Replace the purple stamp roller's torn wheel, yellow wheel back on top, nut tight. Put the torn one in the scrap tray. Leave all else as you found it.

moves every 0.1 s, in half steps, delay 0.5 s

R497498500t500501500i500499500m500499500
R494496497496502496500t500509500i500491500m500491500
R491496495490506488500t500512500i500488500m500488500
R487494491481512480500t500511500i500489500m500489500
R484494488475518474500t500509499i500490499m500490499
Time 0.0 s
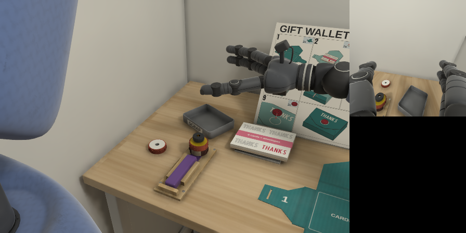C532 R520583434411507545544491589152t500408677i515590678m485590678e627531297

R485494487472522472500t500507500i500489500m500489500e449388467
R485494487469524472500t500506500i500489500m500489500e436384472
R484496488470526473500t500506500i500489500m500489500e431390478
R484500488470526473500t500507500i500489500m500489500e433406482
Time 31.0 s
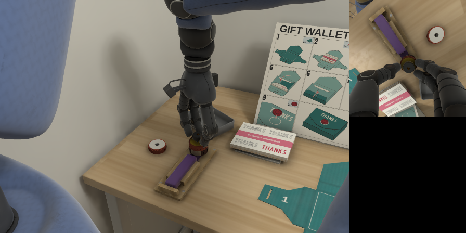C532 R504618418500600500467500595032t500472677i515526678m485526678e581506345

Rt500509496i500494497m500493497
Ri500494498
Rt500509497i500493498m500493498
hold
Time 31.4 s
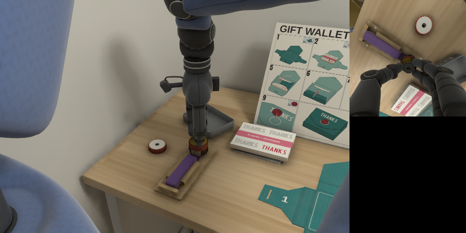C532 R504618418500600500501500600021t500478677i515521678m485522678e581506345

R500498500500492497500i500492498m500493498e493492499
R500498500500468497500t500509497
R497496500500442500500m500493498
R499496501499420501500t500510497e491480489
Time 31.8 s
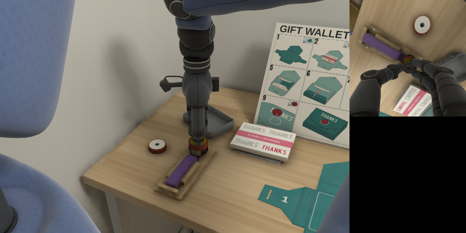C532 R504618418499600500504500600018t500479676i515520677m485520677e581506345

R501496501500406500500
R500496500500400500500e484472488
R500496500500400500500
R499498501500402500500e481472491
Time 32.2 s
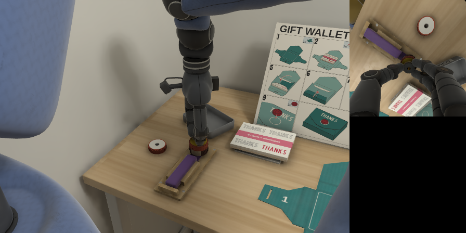C532 R504618418500600500488500599018t500479676i515519677m485520677e580504344

R499498501500402500500
R499498501500402500500e477472490
R499498501500402500500
R497496503501400501500e477472490
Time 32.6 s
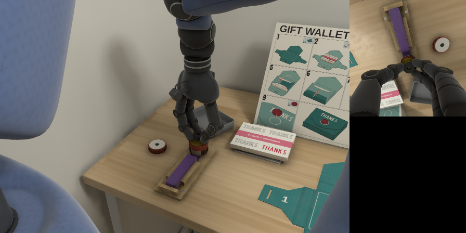C532 R504618418500600500427500569018t500480676i515520678m485520678e577499342

R497496503501400501500
R496496502500402500500
R496498502500400500500e468472490
R496496502500396500500
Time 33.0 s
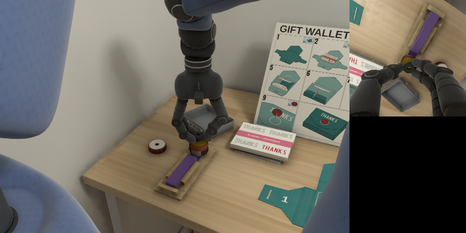C532 R505618419500600500400500503017t500480676i515520678m485520678e572493340

R496496502503396500500
R496498502501398501500e466472490
R497496500500398500500
R496496499500396500500
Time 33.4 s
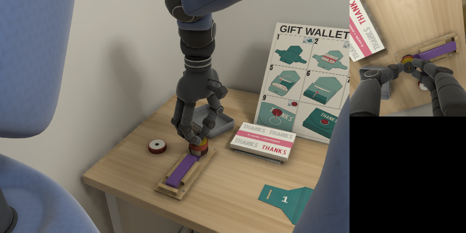C532 R504618419500600499425500434017t500480676i515520678m485520678e567487338

R494498500500396500500e464476492
R497496500501396501500
R496496499501398501500e458474489
R496496499500396500500
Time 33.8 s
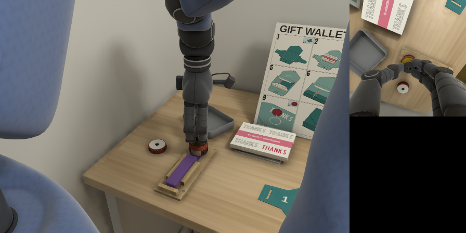C532 R504618419500600500501500400017t500480676i515520678m485520678e556478335

R496496499500396500500
R499496499500398500500
R499496499501396501500e456478489
R497496497501396501500
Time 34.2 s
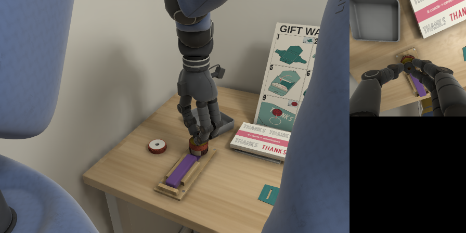C532 R504618419500600500564500423017t500480676i515520678m485520678e550474333

R498496496500396500500
R498498496500406500500e473490497
R499498499500422500500e519508503
R501498499500446500500t500505498i500495498m500496498e544518508
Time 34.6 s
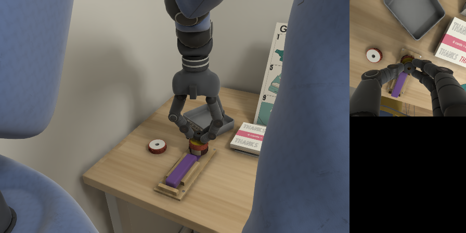C532 R503618419500600500599500488017t500480676i515520678m485520678e540469331

R501498499500478500500t500501500i500499500m500499500
R499496499500500500500t500499500i500502500m500502500
R494496500500510500500t500498500i500503500m500503500
R496498502501522499500t500497500i500504500m500504500
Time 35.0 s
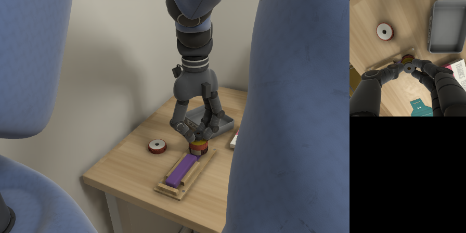C532 R503618418500600500582500557018t500480676i515520678m485520678e531464329

R499498501501544499500t500495499i500506500m500506500
R497498500500566500500t500494500
R499498501500588500500t500496500i500503500m500503500
R499500501500600500500
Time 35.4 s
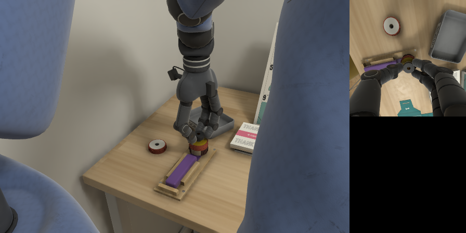C532 R503618418500600500573500569021t500478677i515521678m485521678e537466329

R499500501499604499500e542528517
R497498500499604499500
R496498502500604500500e538528515
R499498501500604500500
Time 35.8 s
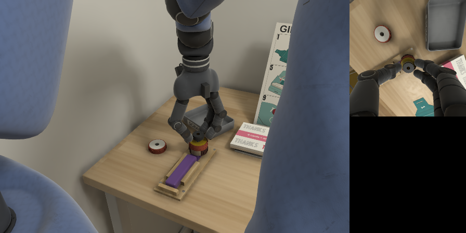C532 R503618419500600500593500537032t500472676i515526678m485527678e542468330

R499498501500604500500
R499500501499604499500e535532515
R500500500499604499500
R497498500499604499500
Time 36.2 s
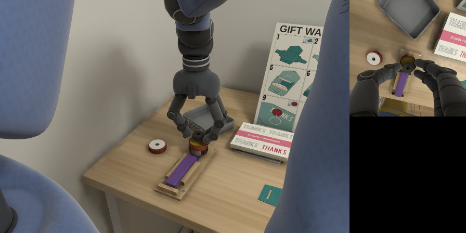C532 R503618419500600500592500461033t500472676i515527678m485527678e551474333

R499498499500600500500e530530514
R500500500500600497500
R499498499500600497500
R499498499500598500500e530534514
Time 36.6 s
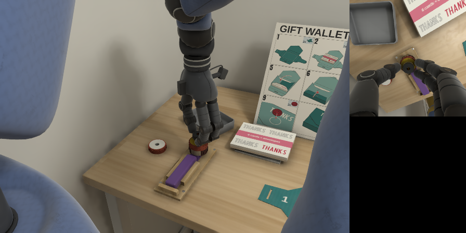C532 R504618419500600500529500404033t500472676i515527678m485527678e562482336

R499498499500600500500
R499498499500600500500e523532513
R497500497499598499500
R497498497499598499500e520530513
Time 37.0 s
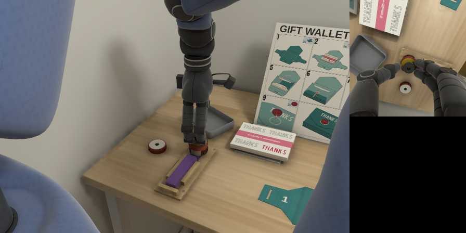C532 R504618419500600500465500406033t500472676i515527678m485527678e567487338

R497500497500600500500
R497498497500600500500e522530512
R497498497499598499500
R496498499499598499500e515528513
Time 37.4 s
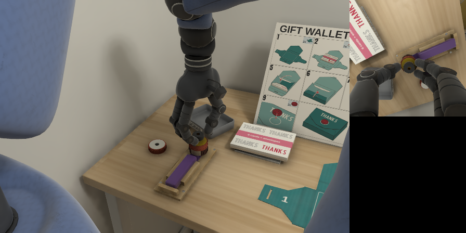C532 R505617419500600501411500455033t500472676i515527678m485527678e573493340

R496500499500598500500
R496498499500600500500e517530511
R496498499500600500500
R496498499499592499500t500505500i500495500m500495500e499504504
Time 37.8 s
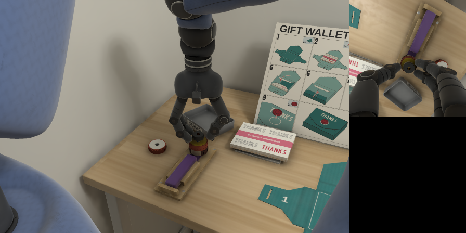C532 R505617418500600500404500527033t500472676i515527678m485527678e578500342

R496500499499578499500e490486496
R494496500500558500500
R496498499500538500500t500505500i500495500m500495500
R499498499500520500500t500504500i500495500m500500501e503504500
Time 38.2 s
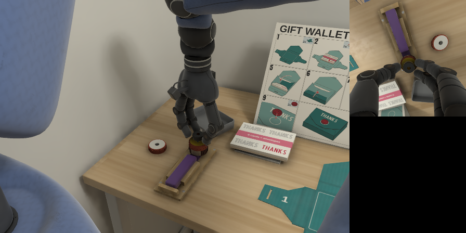C532 R504617418500600500447500585033t500472676i515527678m485527678e581506344

R497500500500510500500t500501500i500499500m500499500
R497498500500506500500t500504498i500497498m500496498
Rt500508496i500494497m500493497
Rt500507497i500495498m500495498
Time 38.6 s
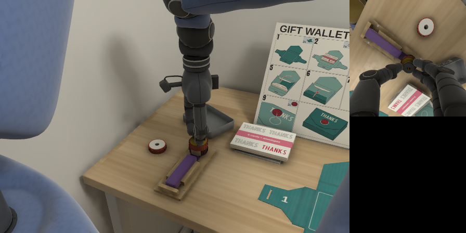C532 R504617418500600500496500600024t500476676i515522678m485523678e581505345

Rt500507498i500495499m500495499
Rt500507498
Ri500494499
R497498500501496499500
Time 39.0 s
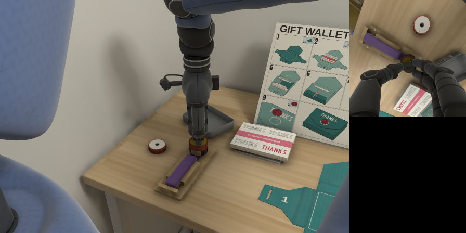C532 R504617418500600500504500600020t500478676i515520678m485521678e581506344

R499498499501474499500
R499498499500450500500
R500498500500426500500e490480493
R500498500500410500500t500509497i500493497m500494498
R499498501500402500500t500510496i500492497m500493498e483474492
R499498501500400500500t500511496
R499498501500400500500e480472490
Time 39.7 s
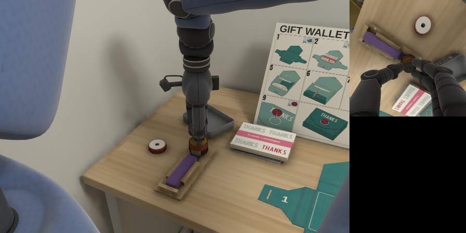C532 R504617418500600500496500600018t500479676i515519678m485520678e581505344

R499498501500402500500
R499496501500402500500i500492497
R499496501500400500500e478472491
R499498501500400500500
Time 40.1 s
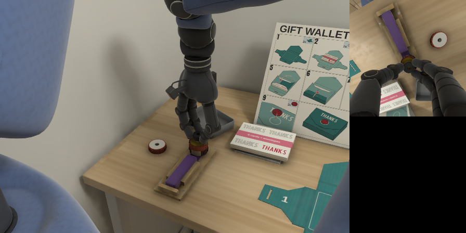C532 R504618418500600500438500579018t500479676i515519677m485520678e578500342

R496498502500402500500e473472491
R497498503501402499500
R497496503503402500500e471472490
R496496502500402500500
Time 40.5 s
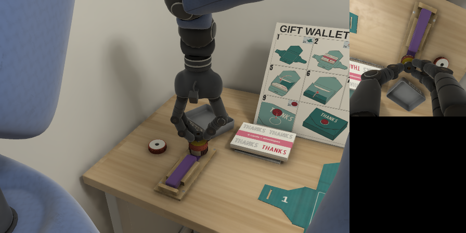C532 R504617419500600500401500517017t500480676i515519677m485520678e574494340

R496496502500400500500
R496498502500398500500e468472490
R497498500500396500500
R494496500500396500500e464472489
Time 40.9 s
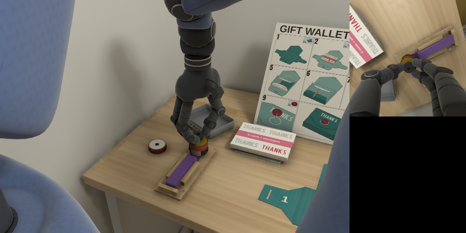C532 R504618419500600500416500446017t500480676i515519677m485520678e568488338

R494496500501398501500
R496498499501398501500e463474488
R496498499500396500500
R496496499500396500500
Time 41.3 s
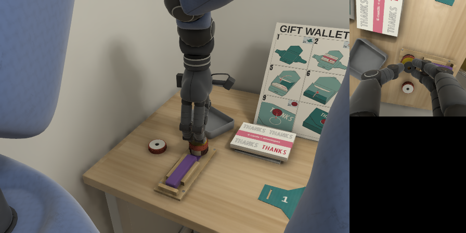C532 R504618419500600500475500403017t500480676i515520677m485520678e561481336

R496496499501396501500e460476490
R497498497501398501500
R497498497500398500500
R499498499500396500500
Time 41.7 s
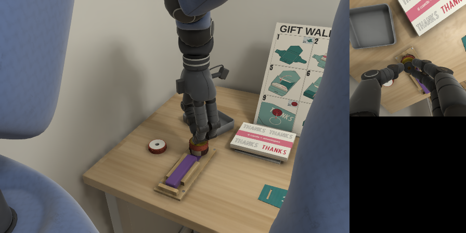C532 R504617419500600500549500413017t500480676i515520677m485520678e552475333

R499496499500396500500e453480489
R500496497500400500500
R498498496500414500500e500500500
R499498499501434501500e547516508
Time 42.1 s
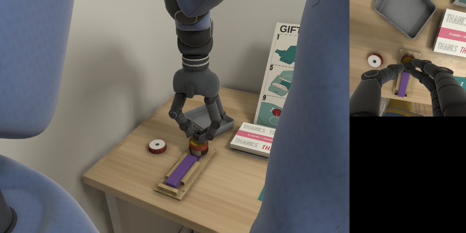C532 R503617419500600500596500472017t500480676i515520677m485520678e543469331

R500496500501464501500e543516507
R499492499500488500500
R496488499
R497484500
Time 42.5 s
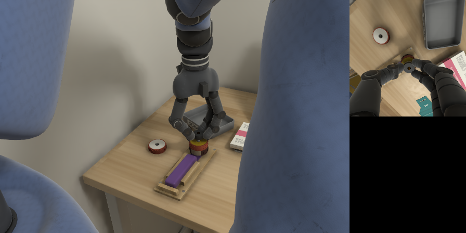C532 R503617418500600500589500546017t500480676i515519677m485520678e532465328

R497486500
R499490499
R499494499
hold
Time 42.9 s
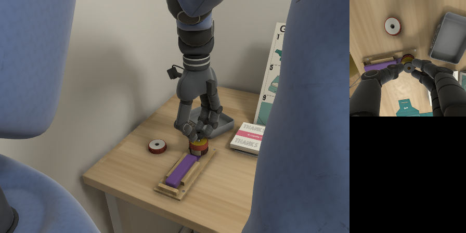C532 R503617418500600500570500571017t500480676i515519677m485520678e539467329

hold
R497498500
hold
hold
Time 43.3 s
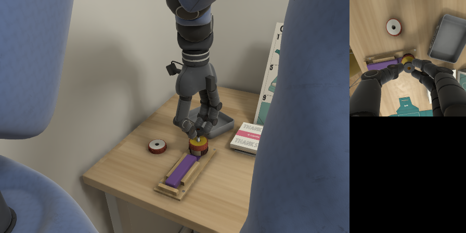C532 R503614418500600500570500571017t500480676i515520677m485520678e538466327

R490494499500520500500
R477490495500542500500
R447492487500558500500
R416498480499568499500
R400500476499574499500e491514527
R397500476500576500500e487516529
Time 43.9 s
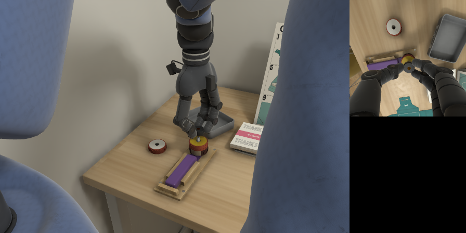C532 R503614418500600500571500570017t500480676i515520677m485520678e538466327

R398500475500574500500
R403506476500574500500
R416530480500570500500
R431554483500562500500
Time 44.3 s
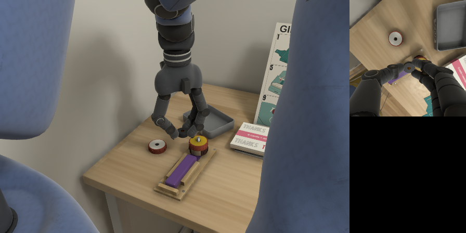C532 R490613415500600500595500532017t500480676i515519677m485520678e540468329

R457566488499544501500e495544555
R481560494500526503500
R494546497
R499530499
